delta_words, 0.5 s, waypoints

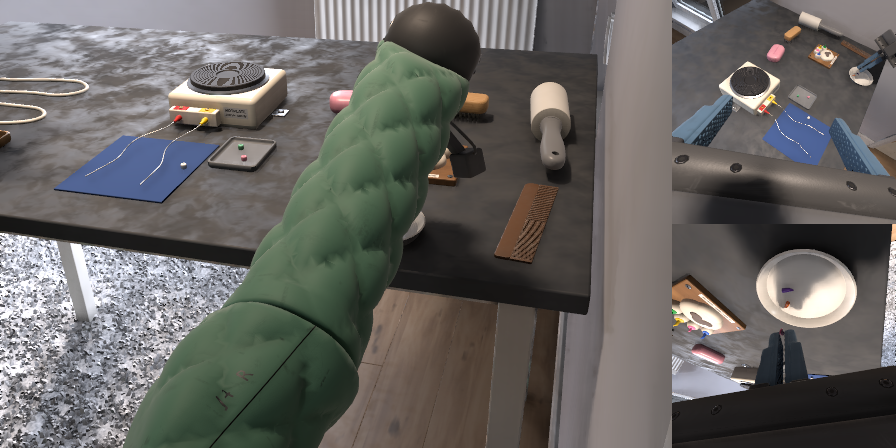R 26 389 762, -24 83 50, -52 33 -79, 5. L -374 174 973, 81 56 17, 15 8 -99, 110. Camera 444, -2 51 86, 100 4 0

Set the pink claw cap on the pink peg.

R right 20 up 10 away 40 tipnear 4 ccw 27 tipright 32 open 2 L right 1 tipaway 0
